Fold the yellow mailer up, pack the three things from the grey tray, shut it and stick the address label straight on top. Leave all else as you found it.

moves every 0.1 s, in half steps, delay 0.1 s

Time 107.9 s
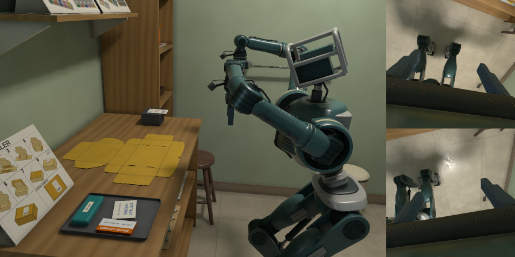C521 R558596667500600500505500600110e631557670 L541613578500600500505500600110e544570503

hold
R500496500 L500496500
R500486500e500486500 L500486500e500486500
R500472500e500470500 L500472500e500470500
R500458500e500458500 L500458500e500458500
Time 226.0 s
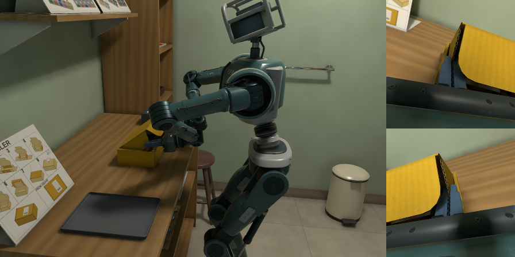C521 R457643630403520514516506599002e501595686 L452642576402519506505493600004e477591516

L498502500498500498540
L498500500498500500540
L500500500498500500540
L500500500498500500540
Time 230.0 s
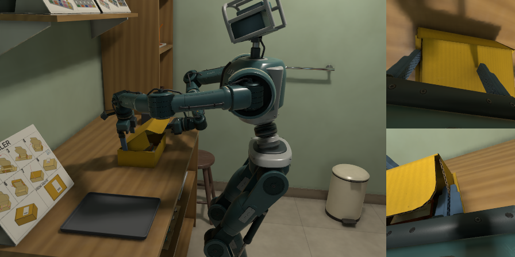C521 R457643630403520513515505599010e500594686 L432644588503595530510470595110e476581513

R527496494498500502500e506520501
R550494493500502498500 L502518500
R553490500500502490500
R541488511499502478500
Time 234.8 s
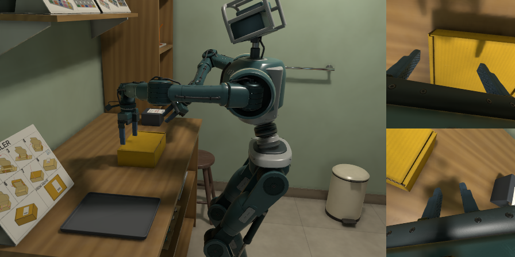C521 R466639659432573509456449574034e533571717 L434639582499600497534503594110e474572521

R506512636541470507500e649534544 L512472446502570498500
R510514633539470510500e643526527 L512472446502570498500e514482444
R513518630540470514500 L512472446502570498500e516484445
R515518632540470515500 L512472446502570498500e519484447
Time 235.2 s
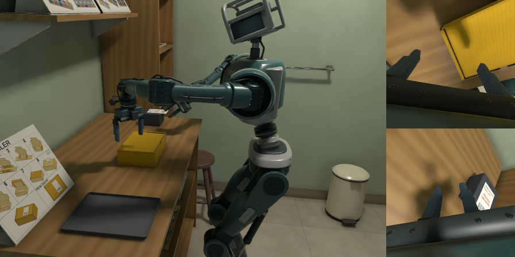C521 R468642687424564512447429546034e563577723 L436633571499600499576502565110e478568508

R517522629540470515500 L512472446502570498500
R516520626538470516500 L512472446502570500500
R515518601532476513500 L512476452500564500500
R512512573525482509500 L511480457500554498500
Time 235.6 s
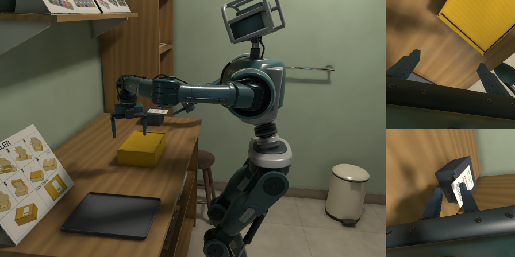C521 R472646712415552512449415513034e580579722 L439627560499600500598501521110e482567498

R507508539513490503500e510500498 L506486474500534498500
R501502514504496501500e500496500
L500500500500502500500
hold
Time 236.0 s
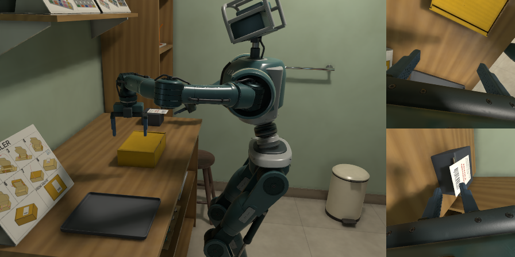C521 R473647717414550510450413506034e581578721 L440625557500600500600500506110e484566495

hold
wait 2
R500500498
hold
hold
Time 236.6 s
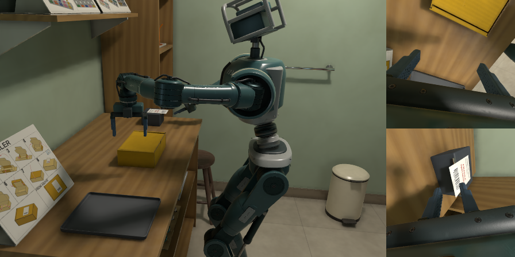C521 R472647717414550511450413506034e581578721 L440625557500600500600500507110e484566495

hold
R485506505500502500500
R471510509
R461508509500502500500
R462506506
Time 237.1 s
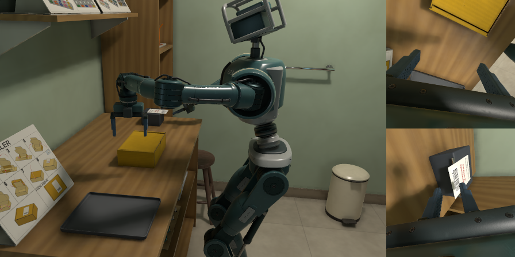C521 R468648718414550511450413507034e575578722 L440625557500600500600500507110e484566495

R462502506
R466500506
R478498503
hold
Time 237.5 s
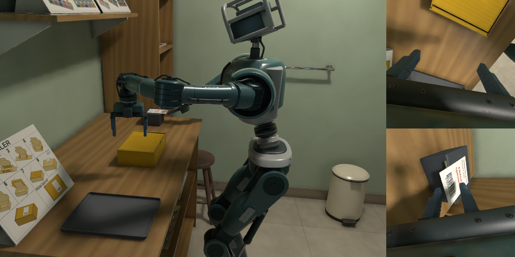C521 R461648719414550512450413507034e568578723 L440625557500600500600500507110e484566495

hold
hold
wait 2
R500500500500500500466
hold
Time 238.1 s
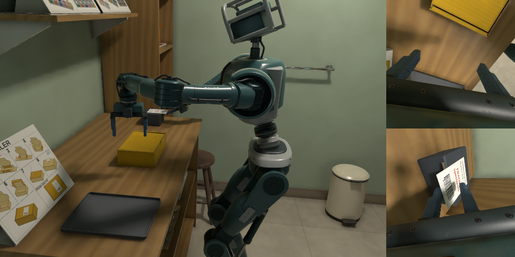C521 R461648720414550512450413507031e568578723 L440625557500600500600500507110e484566495

hold
hold
hold
hold
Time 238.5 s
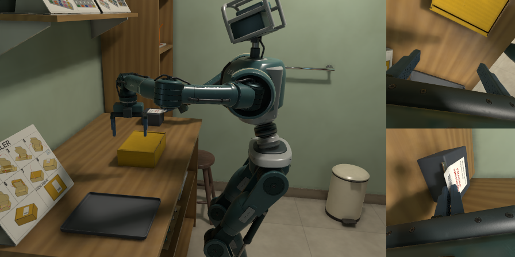C521 R460647720414549512451413507000e568578723 L440625556500600500600500507110e484566495

R502498500500500502500
R500476500502500508500
R496448501503500514500
R494428501502500518500
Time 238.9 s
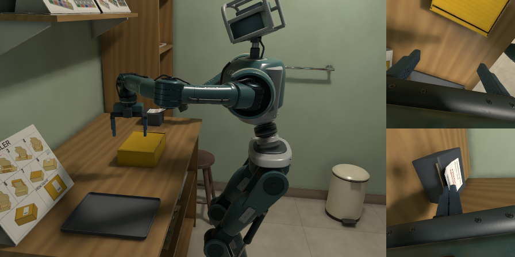C521 R460640720411543513457410506000e571578723 L440625557500600500600500507110e484566495

R492426490502500518500
R491434467502500516500
R492454430502500510500
R494478393
